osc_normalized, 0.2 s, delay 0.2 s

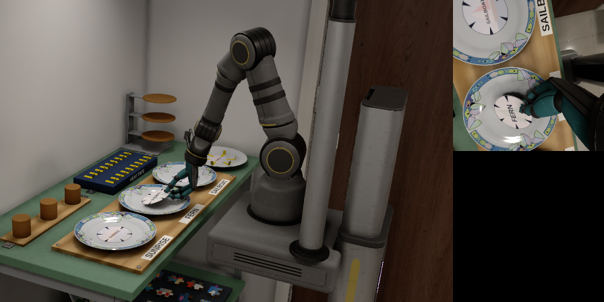R 395 -82 42, 73 40 -56, -49 -27 -83, 0, tips 13 36 105, 18 46 105, 4 45 105. Base. Camera -238 1326 731, 30 -89 -34, -94 -34 8

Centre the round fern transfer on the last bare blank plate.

[0.000, 0.000, 0.000, 0.000, 0.000, 0.000, 1.00, 0.000, 0.000, 0.000, -0.001, -0.007, -0.002, 0.000, 0.000, 0.000, 0.000, 0.000, 0.000]
